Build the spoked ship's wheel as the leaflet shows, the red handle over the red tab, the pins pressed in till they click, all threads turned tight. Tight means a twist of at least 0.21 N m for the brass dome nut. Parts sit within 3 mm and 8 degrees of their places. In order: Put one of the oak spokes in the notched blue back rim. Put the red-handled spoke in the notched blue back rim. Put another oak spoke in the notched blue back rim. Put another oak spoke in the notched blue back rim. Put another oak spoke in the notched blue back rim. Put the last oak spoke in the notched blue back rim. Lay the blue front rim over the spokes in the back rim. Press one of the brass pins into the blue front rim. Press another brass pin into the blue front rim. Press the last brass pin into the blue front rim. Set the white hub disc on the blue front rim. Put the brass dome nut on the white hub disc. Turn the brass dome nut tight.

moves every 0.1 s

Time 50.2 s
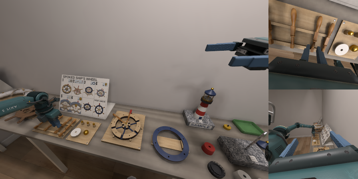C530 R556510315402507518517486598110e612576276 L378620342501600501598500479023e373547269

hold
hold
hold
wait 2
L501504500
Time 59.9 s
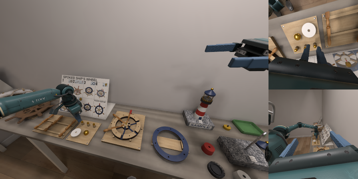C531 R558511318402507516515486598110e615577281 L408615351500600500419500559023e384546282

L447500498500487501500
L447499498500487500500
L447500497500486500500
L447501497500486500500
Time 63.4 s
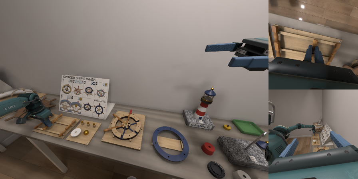C530 R556510315402507518517486598110e612576276 L360624347500600501403500523010e378551276

L513473499500510500500
L520477499500515500500
L524486498500518500500e495489493
L526493498499519500500
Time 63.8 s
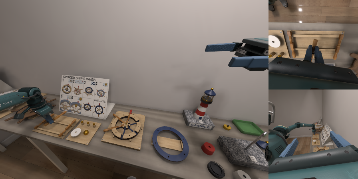C530 R556510315402507518517486598110e612576276 L368616346500600501411499545010e375546272

L526496498499519500500
L527498498500519500500
L526499498500519499500
L526500498500519499500
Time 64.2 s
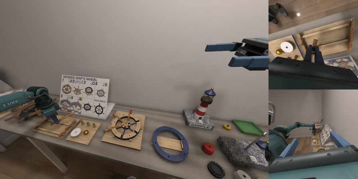C530 R556510315402507518517486598110e612576276 L380615345500600501427500568010e374545271

L527500498500519500500
L527500498500519500500
L526500498500519499500
L526500498499519499500
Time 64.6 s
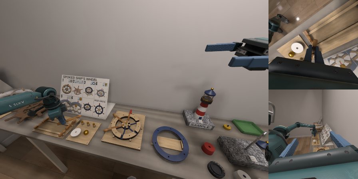C530 R556510315402507518517486598110e612576276 L390615344500600501446500584010e375545272

L527500498500519500500
L526500498500519500500
L526500498500519500500
L526500498500519500500
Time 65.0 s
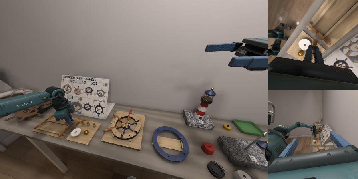C530 R556510315402507518517486598110e612576276 L403615343500600500476500597010e376545274

L526500499500519500500
L526500498500519500500
L526500498500519500500e506498509
L526500498500519500500e506495510
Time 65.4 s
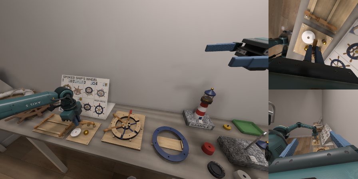C530 R556510315402507518517486598110e612576276 L414615343500600500504500600010e379545278

L526500498500519500500e507497510
L526500498499519500500
L526500498499519500500
L527500498500519499500
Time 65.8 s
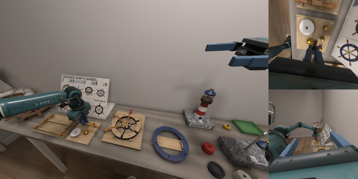C530 R556510315402507518517486598110e612576276 L425615342500600499533501595010e382544282

L526500498500519499500
L526500498500519500500
L526500498500519500500
L526500498500519500500
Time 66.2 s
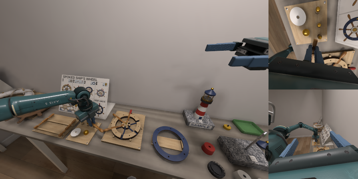C530 R556510315402507518517486598110e612576276 L436615341500600499558501582010e386545287

L526500498500519500500
L526501498500519500500
L526500498500519500500
L526500498500518500500
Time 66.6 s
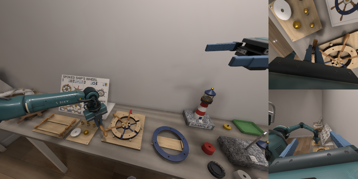C530 R556510315402507518517486598110e612576276 L448615340499600499579501562010e392545292

L526500498500519500500
L526500498500519499500
L526500499500519499500
L526500499501519500500e516496511
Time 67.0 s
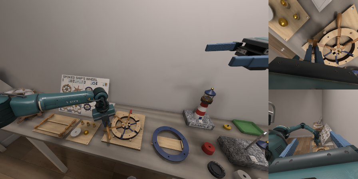C530 R556510315402507518517486598110e612576276 L459615339500600500593500537010e398546296

L526500498501519500500
L526500498500519500500
L526501498500519500500
L526502498500519500500
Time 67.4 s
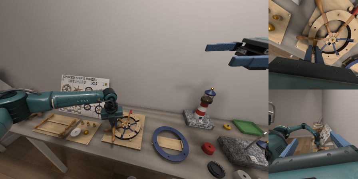C530 R556510315402507518517486598110e612576276 L470615338499600500600501509010e406545301

L526503498500519500500
L526506498500519500500
L524509499500517499500
L518513499500513499500
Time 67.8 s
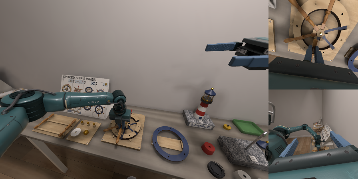C530 R556510315402507518517486598110e612576276 L481618338499600500599501483010e415547305

L511516499501508500500
L505513499
L501507500
L500503500
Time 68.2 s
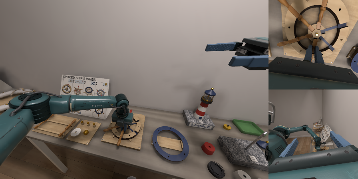C530 R556510315402507518517486598110e612576276 L483623337499600501598501478010e418550305

hold
hold
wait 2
L500501500499500500500
hold
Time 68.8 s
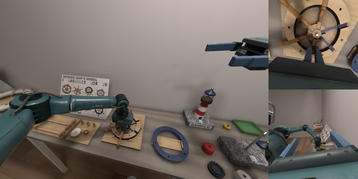C530 R556510315402507518517486598110e612576277 L483623338499600501598501478010e418550305

L500502500
L500503500500500499500
L500505500
L500506500
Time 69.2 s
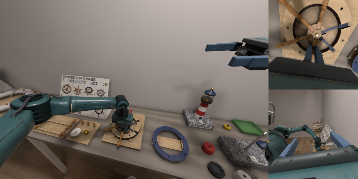C530 R556510315402507518517486598110e612576276 L483625338500600500598500478010e418551305

L500506500
L500506500
L500506500
L500505500
